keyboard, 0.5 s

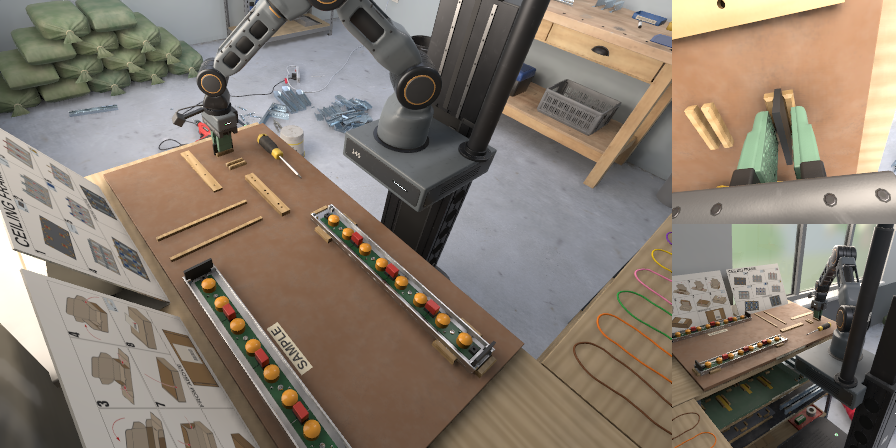R -257 633 914, 0 100 0, -64 0 77, 16. Base. Camera 680, 6 71 70, 100 -9 0

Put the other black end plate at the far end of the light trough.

> x16
